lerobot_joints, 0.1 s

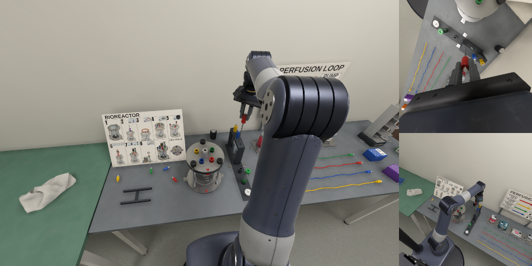R joints 13 30 63 0 87 26, 536 -113 349, 0 0 -100, 63 78 0, 17. Torso joints 533. Base. Head -7 44. Camera 23 143 763, 72 -8 -69, -11 -99 0
{"j1.pos": 13.3, "j2.pos": 29.5, "j3.pos": 63.3, "j4.pos": -0.1, "j5.pos": 86.9, "j6.pos": 25.8, "grip.pos": 16, "t1.pos": 532.8, "forward.pos": 0.0, "left.pos": 0.0, "turn_left.pos": 0.0, "pan.pos": -6.6, "tilt.pos": 43.6}

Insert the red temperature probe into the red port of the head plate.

{"j1.pos": 9.2, "j2.pos": 24.1, "j3.pos": 68.2, "j4.pos": -0.2, "j5.pos": 88.0, "j6.pos": 14.8, "grip.pos": 0, "t1.pos": 532.8, "forward.pos": 0.0, "left.pos": -0.1, "turn_left.pos": 0.0, "pan.pos": -6.5, "tilt.pos": 43.6}
